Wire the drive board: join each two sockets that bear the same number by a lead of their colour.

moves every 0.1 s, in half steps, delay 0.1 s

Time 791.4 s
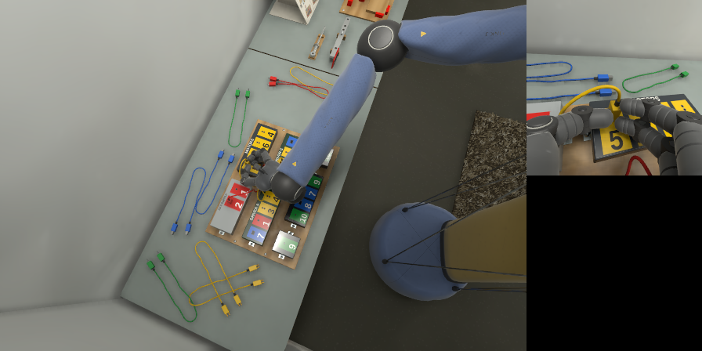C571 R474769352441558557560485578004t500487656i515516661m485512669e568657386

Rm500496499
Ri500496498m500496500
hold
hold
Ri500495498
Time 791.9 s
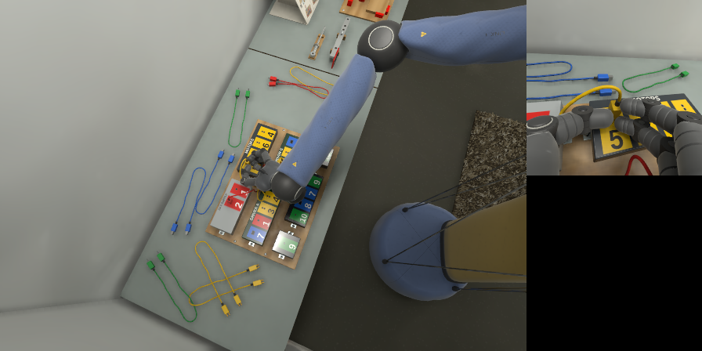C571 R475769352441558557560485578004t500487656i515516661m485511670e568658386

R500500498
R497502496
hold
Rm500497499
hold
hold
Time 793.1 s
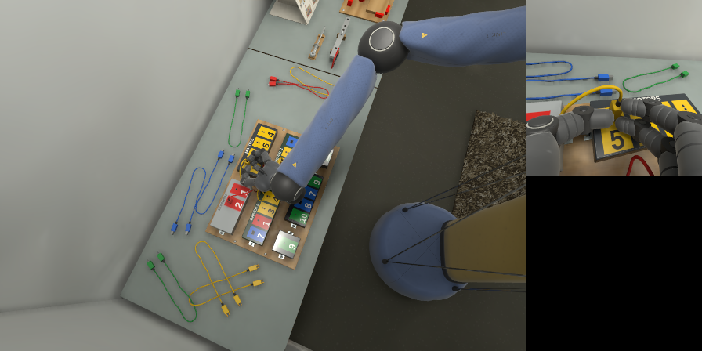C571 R474769352441558557560484578004t500488656i515517661m485513670e568658385

R500502498
R502500500
R502498500
R502496500
R502496500
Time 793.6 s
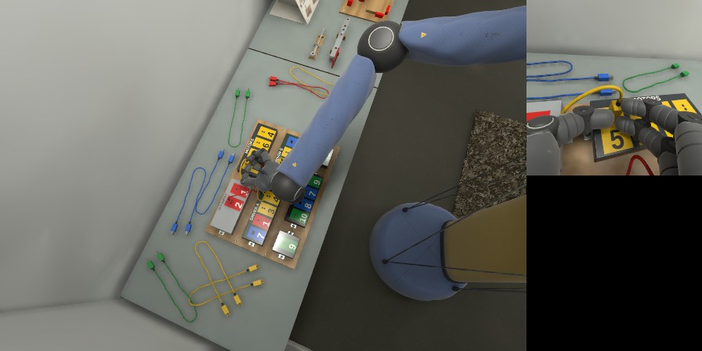C571 R474769352441558557560485578004t500488656i515517661m485513670e568658386

hold
hold
Rt500490503i500502499m500510492
Rt500485504i500505498m500516490
Rt500484503i500506498m500514489
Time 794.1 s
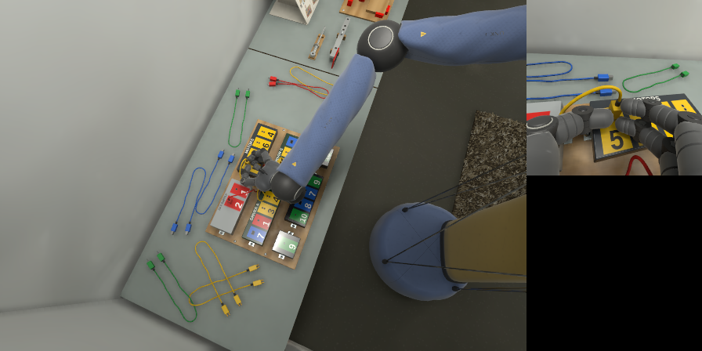C571 R474769352441558557560485578009t500485657i515517661m485515666e568657386

Rt500494500m500505495
Rt500500499i500501500m500499499
Rt500503499m500497501
hold
hold
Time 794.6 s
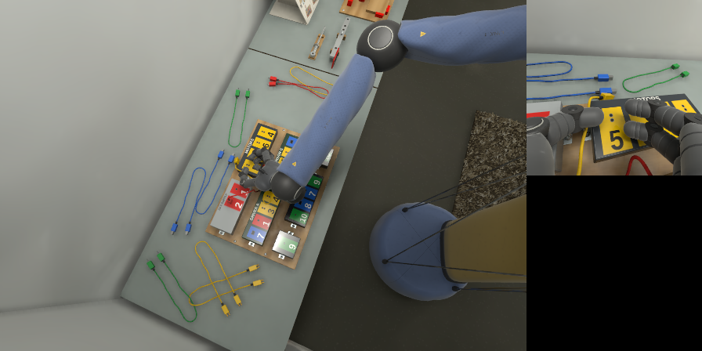C571 R474769352441558557560485578024t500476658i515522660m485523660e568657386

hold
hold
hold
R502478498496496493500
R500458498492492481500
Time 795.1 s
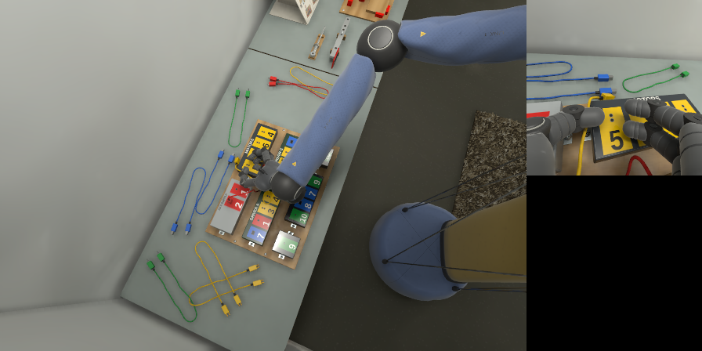C571 R474769352441558556560485579023t500476658i515522660m485522660e568657386

R495454503487492466500
R494466501484494452500
R492474500481496445500
R489478498479498445500e485462478
R492480500475500448500e477452460
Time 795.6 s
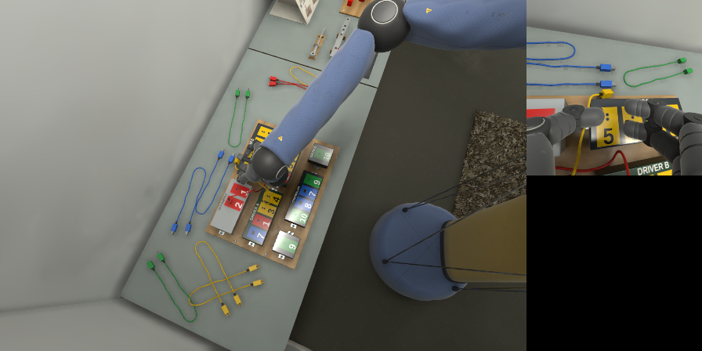C571 R473761352464582545548475584023t500476658i515522660m485522660e566646392

R490478500471502449500e474450442
R492478502466504452500e477460435
R491478504463504457500e476476421
R493480504467502466500e484492422
R494484501470502475500e488506423
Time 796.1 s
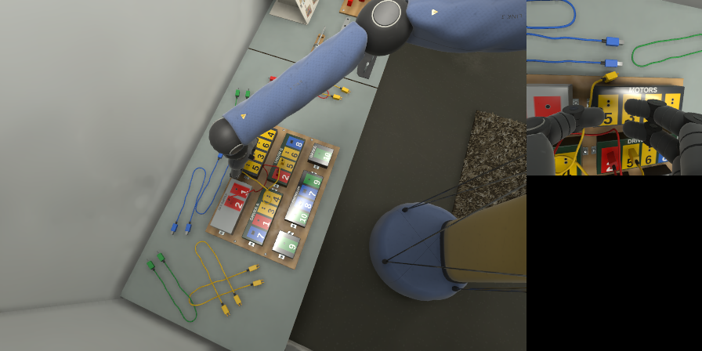C571 R471758353503598520539480590023t500476658i515522660m485522660e561635380

R498490502476502482500e489520416
R498492502478502484500e494532389
R500490498479502488500e494538383
R493478495482500493500e498530400
R491472498485500497500e501512443
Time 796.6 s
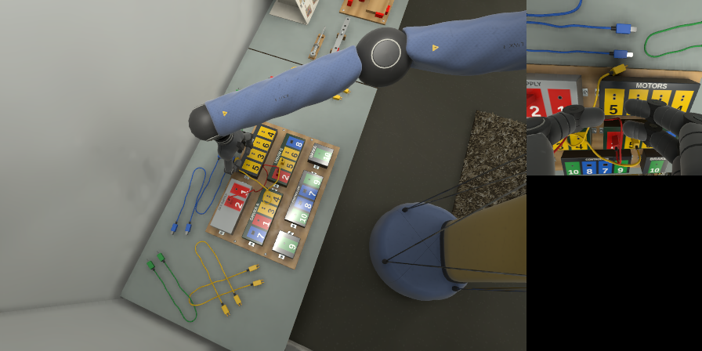C571 R469755353518598499538494592023t500476658i515522660m485522660e559637361

R496472501487500497500e498494482
R495472505e496474509
R495474505498502502500e497474515
R500484500
R506492499
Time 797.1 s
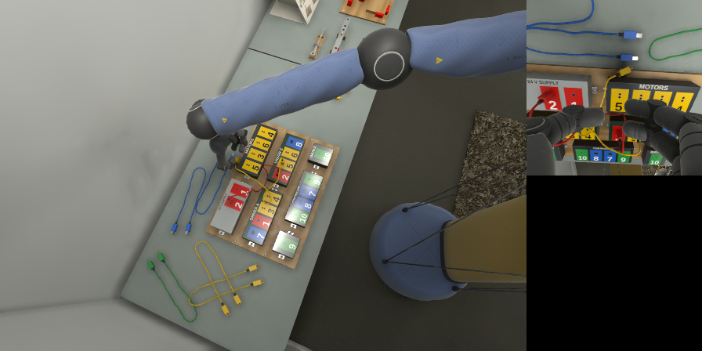C571 R464749353520598492538500592023t500476658i515522660m485522660e558632357

hold
R507496496
hold
hold
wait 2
R512496498
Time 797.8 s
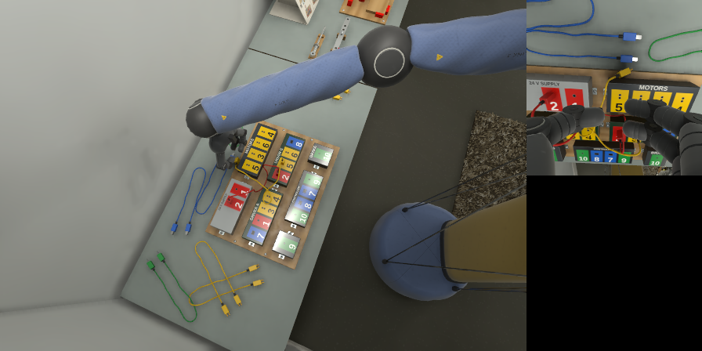C571 R464749353519598492539500592023t500476658i515522660m485522660e558632358

R513496495 B502499500
R517496494 B504499500
R521498494 B506498500
R524498495 B508498500
R525498493 B510498500
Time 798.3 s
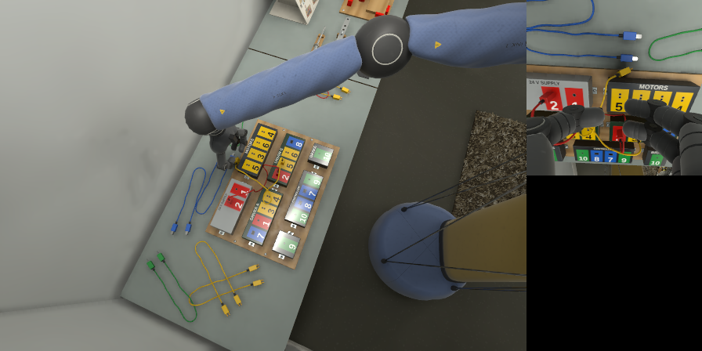C571 R465749353519598492539500592023t500476658i515522660m485522660e557630362

R529498490 B511497500
R532496485 B512497500
R532494487 B513497500
R534496487 B515496500
R534498485 B516495500
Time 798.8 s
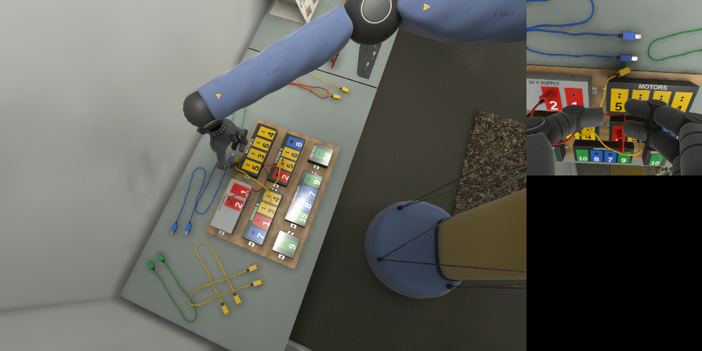C571 R465749353519598493539500592023t500476658i515522660m485522660e552623378

R534498487 B516496500
R534498485 B516496500
R536496485 B516496500
R535496483 B516495501
R534496485 B516496500
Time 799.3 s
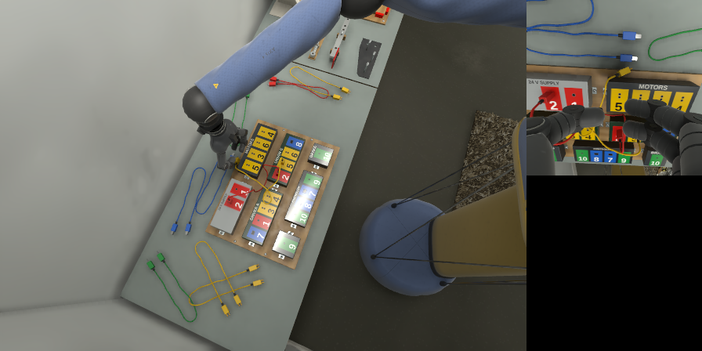C571 R465749353519598492539500592023t500476658i515522660m485522660e546620392

R532496485 B516496500
R530496488 B515496500
R530498486 B514496500
R526498487 B513497500
R524496489 B512497500
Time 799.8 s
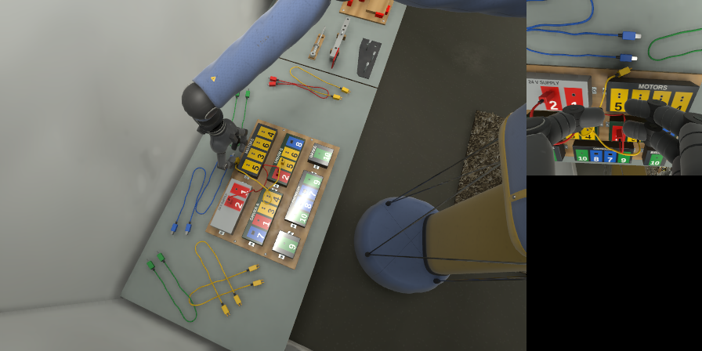C571 R465749354519598492539500592023t500476658i515522660m485522660e541618403

R520496488 B510497500
R518496490 B508497500
R515498493 B506498500
R513498495 B505499500
B503500500
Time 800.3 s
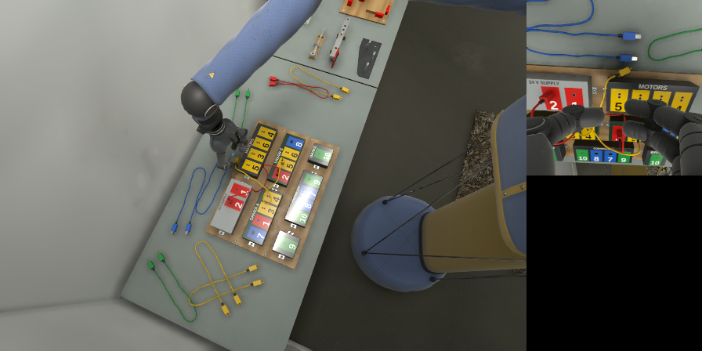C571 R465749353519598492539500592023t500476658i515522660m485522660e537618409

R504496497
hold
R504496497
hold
hold
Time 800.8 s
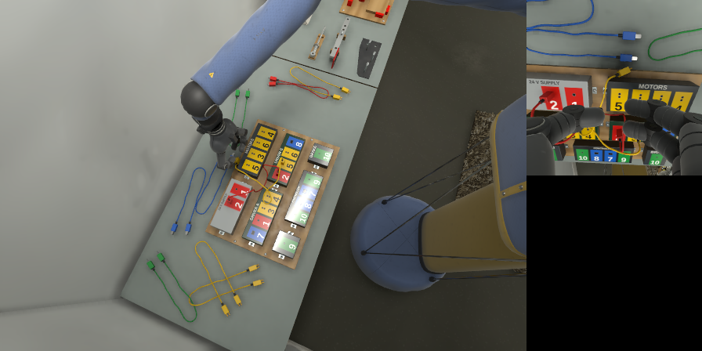C571 R465749353519598492539500592023t500476658i515522660m485522660e536618409

hold
R497518505503500505500t500494500i500506500m500506500
R490542512504500511500t500487502i500515503m500514503
R487562517508500517500t500484508i500517508m500517508
R483566518509500523500t500488507i500513507
R485560515508500521500
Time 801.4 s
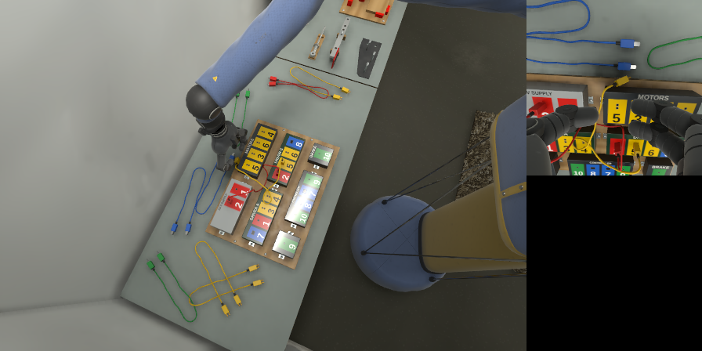C571 R463757356513599495539500592045t500466661i515533663m485533663e537622410

R488548513508500517500m500502501
R490534510504500511500
R495528507504500507500
R496514503
hold
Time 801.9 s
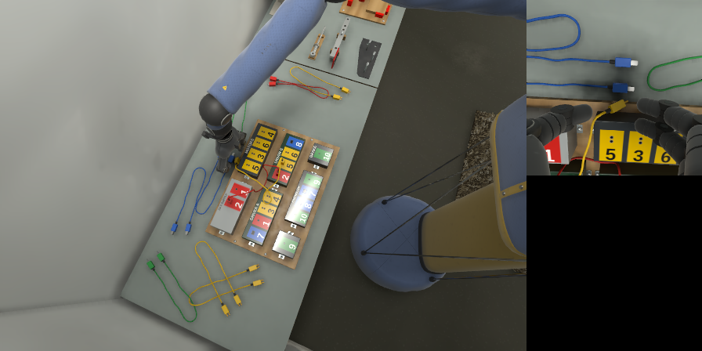C571 R459770360501600500538500592057t500460666i515539667m485539667e538628412

R502496500
hold
hold
hold
R502508498t500504494i500496494m500496494
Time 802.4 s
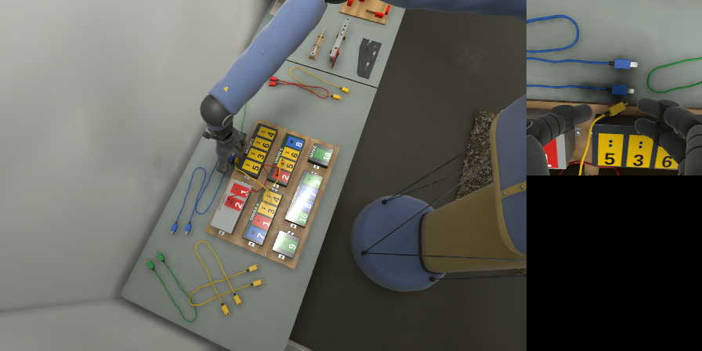C571 R459770360500600500538500592057t500460666i515539667m485539667e538628412

R502518498t500503498i500499500m500498500
R501524496t500505498i500497500m500497500
R501522496t500501498i500501500m500500499
R501524496t500501501i500497498m500497498
R502522498t500503500i500495497m500495497
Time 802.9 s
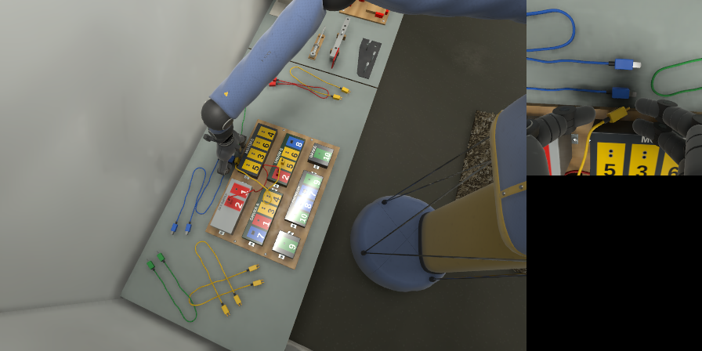C571 R459776360500600500538500592049t500464662i515536665m485536665e538632410

R502512498t500498501i500499497m500500497
Rt500499500i500501500m500501500
Rt500501499i500499500m500500499
Rt500499499i500501500m500501500
R504498497t500503498i500498498m500498498
R504502497t500499498i500501498m500501499
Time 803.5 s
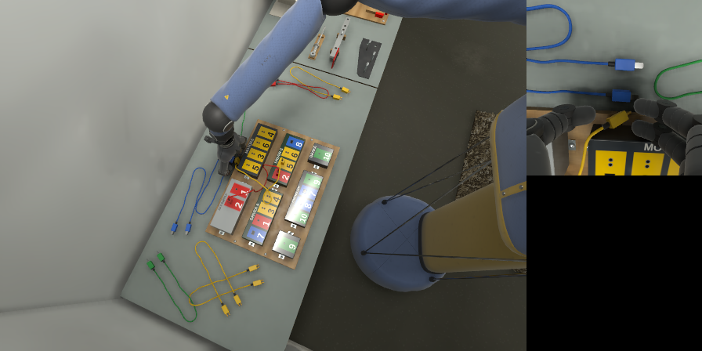C571 R458779360500600500538500592047t500465662i515534663m485534662e538634409

R504506497
R502508498t500498499
R502508500i500501500
R502508500500502500500
R504508499
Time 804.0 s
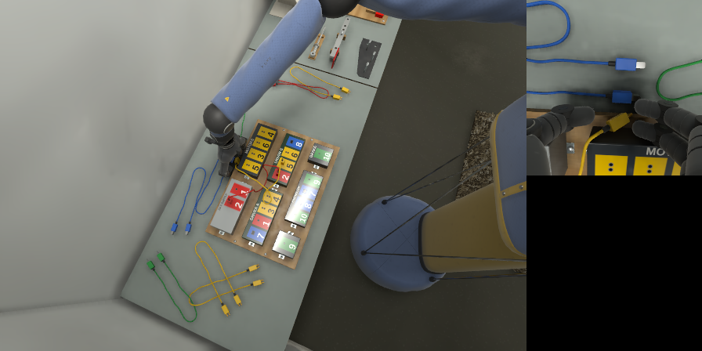C571 R459781360500600500538500592049t500464660i515535661m485535661e538636409

R504504497
hold
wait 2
R502498498t500508499i500492499m500492499
R499500496t500501500i500499500m500499500
Rt500502499i500499499m500498499
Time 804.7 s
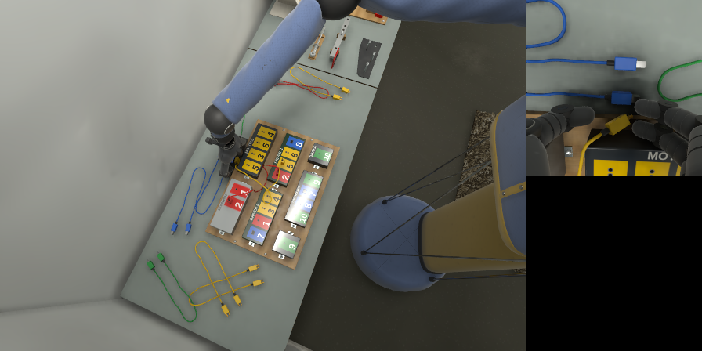C571 R459782360500600500539500592047t500465659i515534661m485534661e538637408

R499500496t500503499i500497499m500497499
Rt500507499i500494499m500494499
Rt500506500i500495500
Rt500504500i500495500m500495500
Rt500500499i500499499m500499499
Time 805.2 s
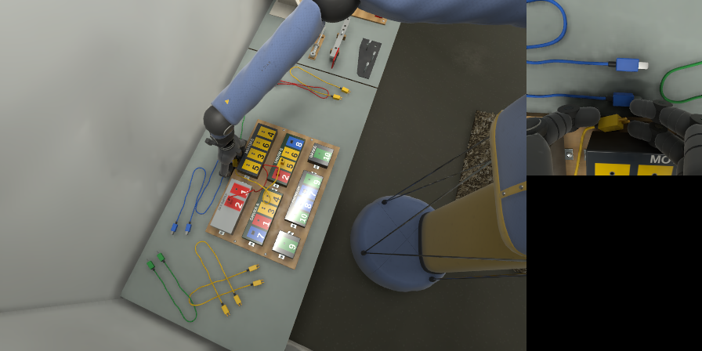C571 R458783359500600500539500592033t500472658i515528660m485528660e538637408

Rt500500501i500498500m500498500
Rt500499499m500498499
Rt500502499i500497499m500496499
Rt500501500i500499500m500499500
R504498497t500502501i500498500m500498501
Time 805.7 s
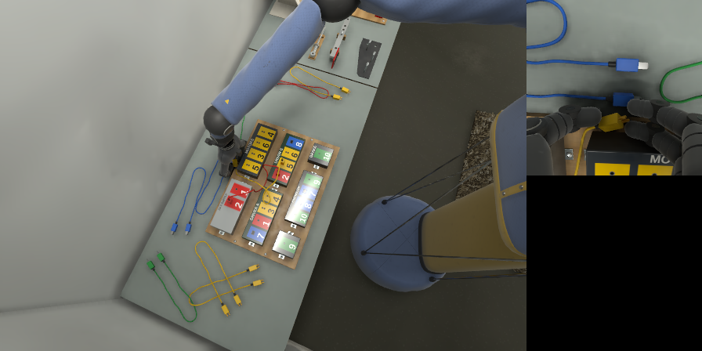C571 R458783359500600500539500592029t500473658i515525660m485524659e538637408

R503500495t500504501i500496501m500496501
R503500493
R500498492t500504500i500495500m500496500
R500498490t500501500i500500501m500499500
R500498492t500501499i500499499m500498499
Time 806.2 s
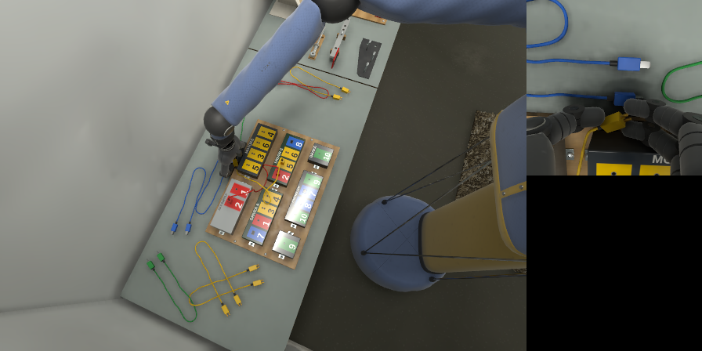C571 R458783359500600500539500592021t500477659i515520660m485520660e538638407

R501498494t500503498i500497499m500497499
R501498494t500504498i500496498m500495498
Ri500496499
Rt500503499i500497499
Rt500503499m500497499
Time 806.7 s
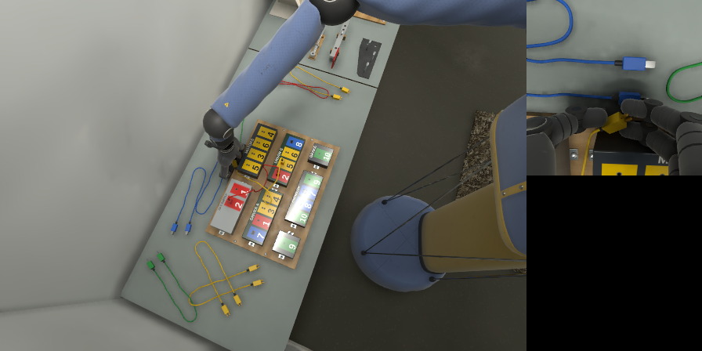C571 R458783357500600500539500592014t500480657i515517659m485516659e537638406

hold
Rt500502500i500499501m500498500
Rt500503499i500498500m500497499
Rt500504499m500496499
Rt500504498i500498499
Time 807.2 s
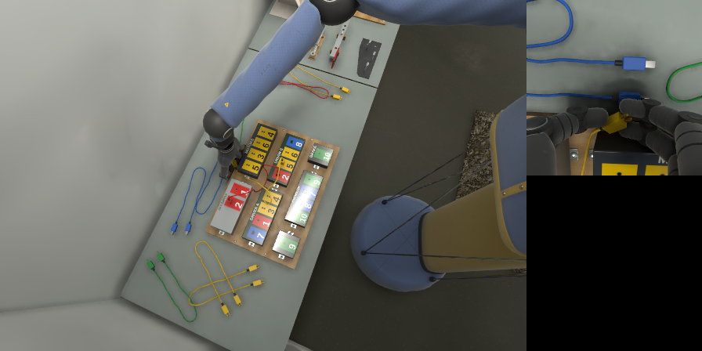C571 R458783357500600500539500592012t500481657i515515659m485516659e537638406

Rt500505498i500497499m500494498
hold
hold
R500492498t500505498
R498484498
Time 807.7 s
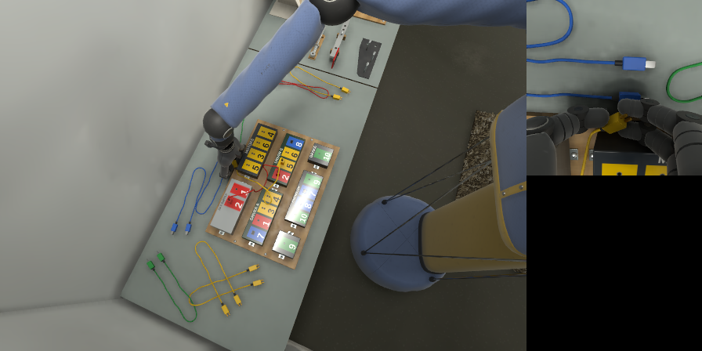C571 R458783357500600500539500592010t500482657i515513658m485515659e537638406

R495476497
R497470496i500498499m500494498
R499462494
R501460494
R501470496
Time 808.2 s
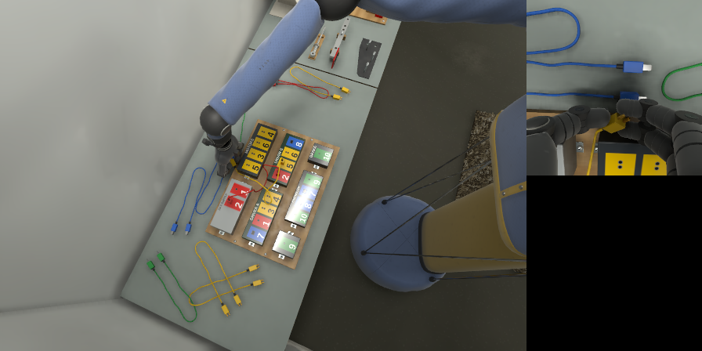C571 R457778357500600500539500592007t500483657i515512658m485515660e537634407

hold
hold
hold
hold
hold
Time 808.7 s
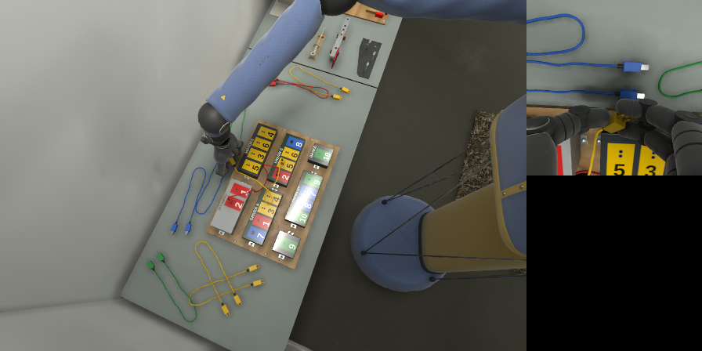C571 R456774357500600500539500592007t500484657i515511658m485514660e537632407

hold
R505464497
R508430498
R510402500
R514396499498502500500
R516390499
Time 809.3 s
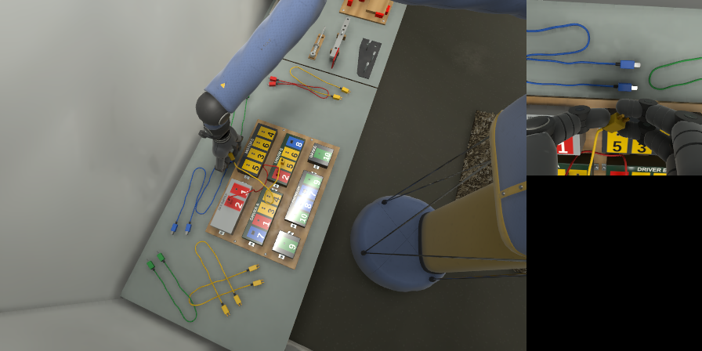C571 R458760357499600500539500592007t500484657i515511658m485514660e538624412

R519392502500502498500
R521394502502502498500
R526392505500504498500e513432524
R532396508e519438533
R539398512500504498500e521444534
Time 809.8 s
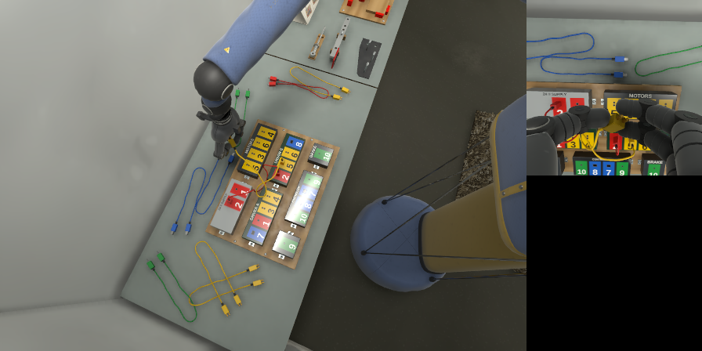C571 R463733359499600500542501591007t500484657i515511658m485514660e541606422

R546404517
R552408524500502498500
R559422539500504498500e540428547
R566440552e545432550
R570458565502504498500
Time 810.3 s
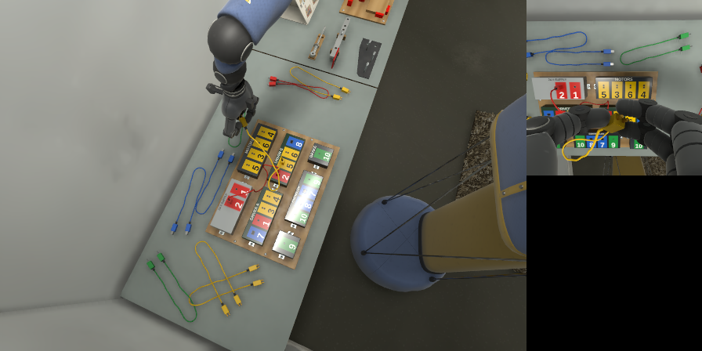C571 R475711366499600500544501590007t500484657i515511658m485514660e550590435

R572478575
R569496580500504498500
R565508581500504498500
R561522581500504498500
R558532576e556522564
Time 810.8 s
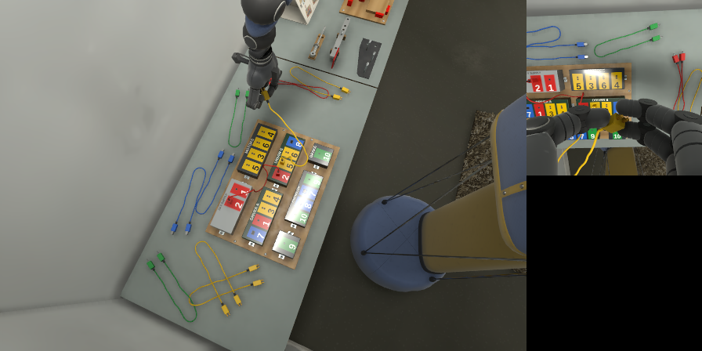C571 R492708387499600500547501588007t500484657i515511658m485514660e566584455

R554546575500504498500e550524555
R547556570e545538550
R542568565502504500500e543558550
R535576560e535558540
R529584553500504500500
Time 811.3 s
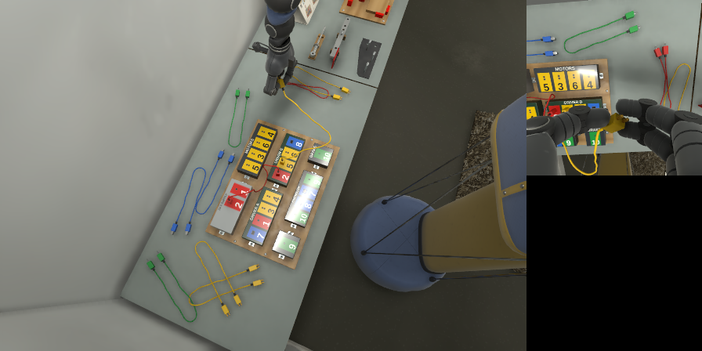C571 R504723406500600499550501587007t500484657i515511658m485514660e579593471

R524588548500504500500
R521592541
R519594535502502500500t500504499i500499500m500493497
R516596527500504502500
R512598520e498552502
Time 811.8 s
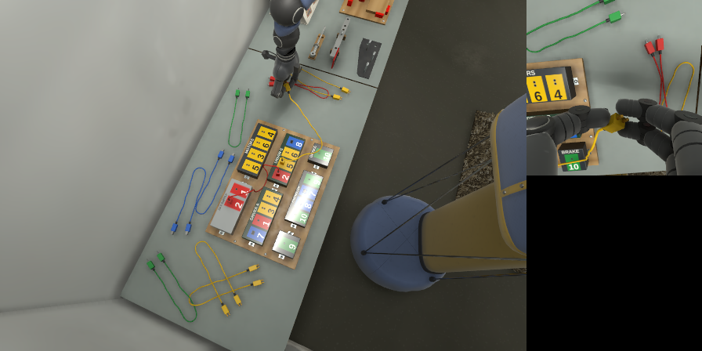C571 R509748418501600500552500585006t500484657i515511658m485514660e583606476

R509600516500502502500
R506598509
R505592505500502502500t500505498i500499500
R502580500500502502500
R502560498
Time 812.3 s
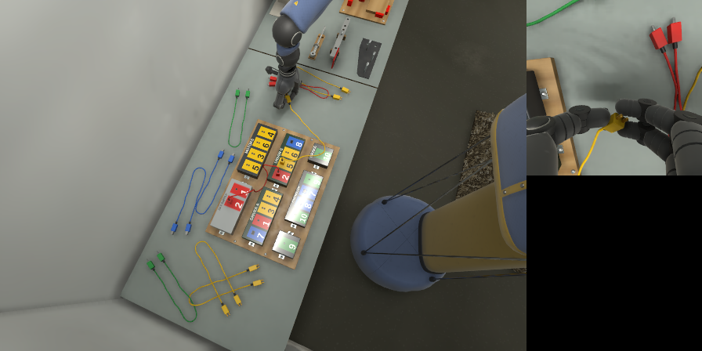C571 R511774422500600500554500584006t500484658i515510658m485514660e581620474

R504542497
R502520498
hold
hold
hold
hold
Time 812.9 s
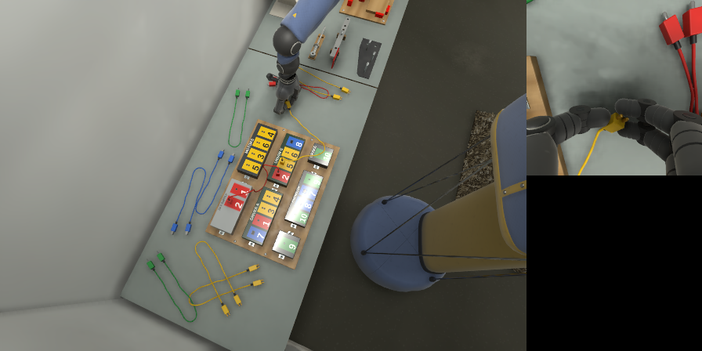C571 R511782422500600500554500584006t500484658i515510658m485514660e579627472

hold
R502502498
R502508498
R502510498
R502508498
R502504498
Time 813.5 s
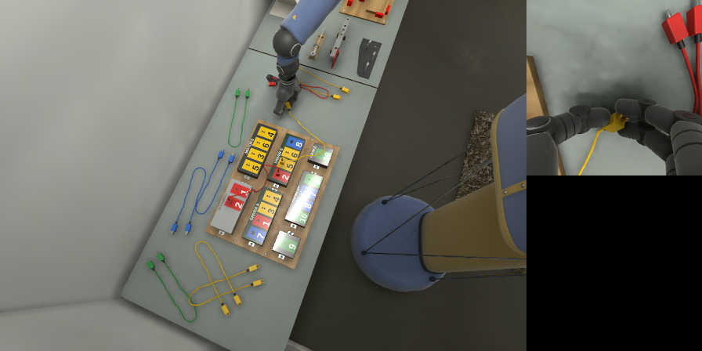C571 R511784422500600500554500584006t500484658i515510658m485514660e579628472

hold
hold
hold
Rt500503499m500496499
Rt500499500m500499500
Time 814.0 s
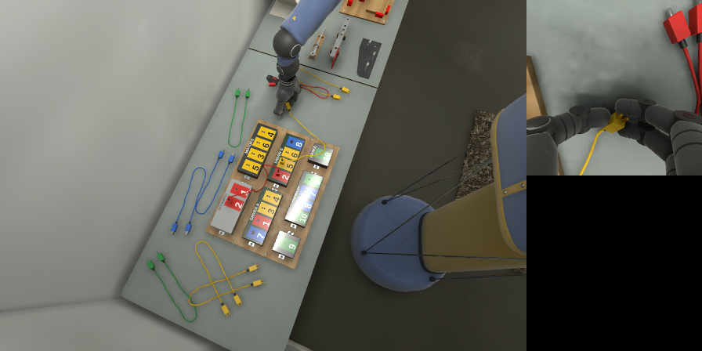C571 R511785422500600500554500584006t500484658i515510658m485514660e579628472

Rt500498500i500502500m500501500
Rt500497500i500503500m500503500
Rt500496499i500505500m500504499
Rt500492500i500511501m500508500
Rt500485500i500518501m500516499
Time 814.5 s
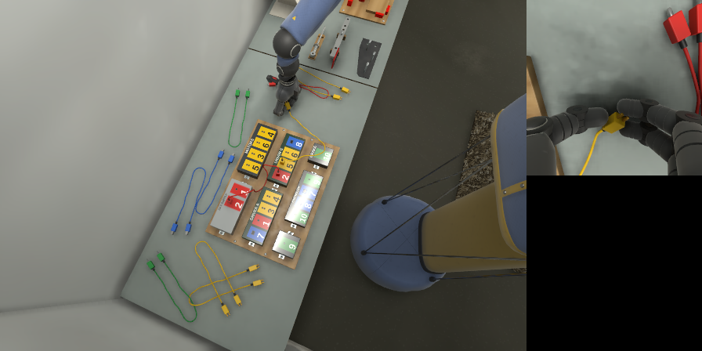C571 R511785422500600500554500584013t500480658i515514658m485517660e579628472

Rt500482505i500522506m500519505
Ri500517506
hold
Rt500497502
Rt500500501
